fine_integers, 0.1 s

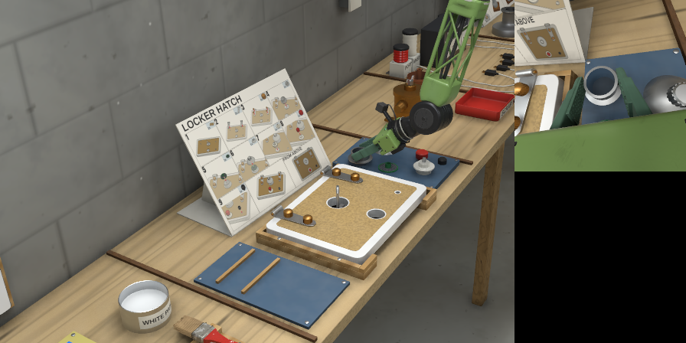R 904 -141 43, 59 -55 -59, -68 -74 1, 52. Base. Camera 1587 1500 979, -20 -85 -48, -96 27 -7
90424,-14099,4275,23626,-9147,12034,5154,0,0,0

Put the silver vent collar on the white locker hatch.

90698,-13804,5776,23634,-9157,12036,4568,8,8,0
